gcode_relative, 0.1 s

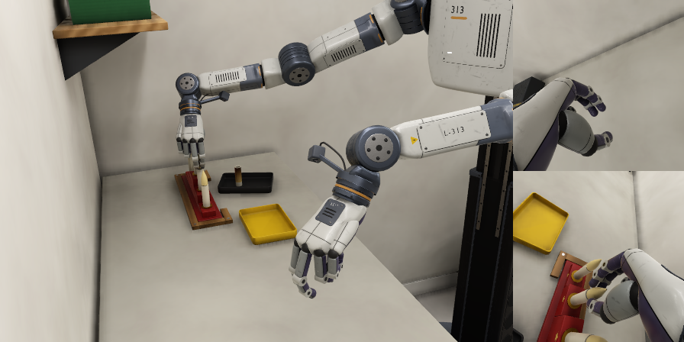R 593 -531 144, 0 0 -100, 53 85 0, 15, tips 14 31 124, 24 61 125, 7 60 126, -10 40 66, -21 39 59. L 777 165 190, 0 0 -100, -100 -5 0, 32, tips 15 -23 125, 24 -70 125, 6 -71 126, -10 -40 66, -22 -39 60. Base. Camera 1223 646 648, -53 -76 -38, -80 59 -5

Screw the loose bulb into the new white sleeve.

T1 G91 G1 X0.0 Y0.0 Z0.0 A0.0 B0.0 C0.0 S0.0
T1 M100 (thumb) 0.4 6.6 -1.9
T1 M100 (index) -0.1 -3.1 -1.0
T1 M100 (middle) -0.1 -3.0 -1.4
T1 M100 (ring) 0.0 0.0 -1.6
T1 M100 (little) -0.3 0.5 -2.0
T2 G91 G1 X0.0 Y0.0 Z0.0 A0.0 B0.0 C0.0 S32.5
